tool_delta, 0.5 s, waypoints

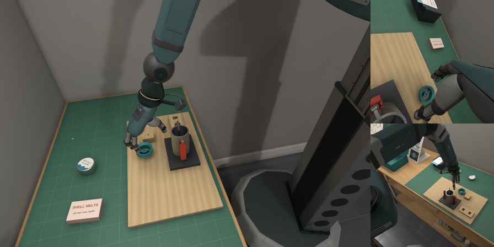R -121 465 472, 16 95 28, -82 29 -50, 82, tips 15 -2 124, 21 95 125, 4 95 125. Camera 576, -2 65 76, 100 3 0

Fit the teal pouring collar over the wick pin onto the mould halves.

R461516533468549579499t500500500i500500500m500500500
